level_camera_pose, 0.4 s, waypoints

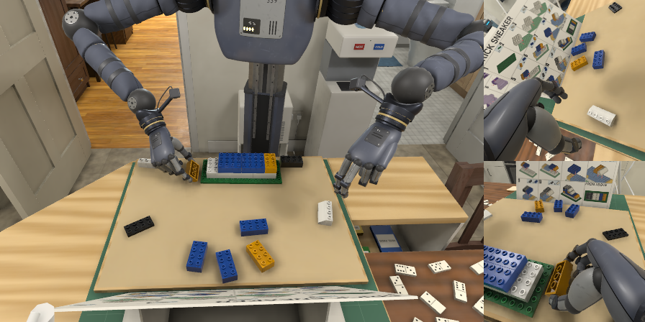R -134 579 644, 60 80 0, 0 0 -100, 38, tips 15 10 124, 15 83 126, 6 44 69, -9 40 61, -21 40 55. L 249 471 494, 0 100 -1, 72 1 70, 71, tips 15 -4 124, 24 -90 125, 6 -90 125, -10 -40 66, -21 -39 60. Base. Camera 618, 1 65 76, 100 -2 0
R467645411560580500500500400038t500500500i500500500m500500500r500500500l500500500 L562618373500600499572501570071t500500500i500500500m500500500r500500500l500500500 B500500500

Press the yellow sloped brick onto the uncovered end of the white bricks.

R465643402513599500495500400024t501521497i502479497m500500496r499500496l500501497 Li500499500m500499500
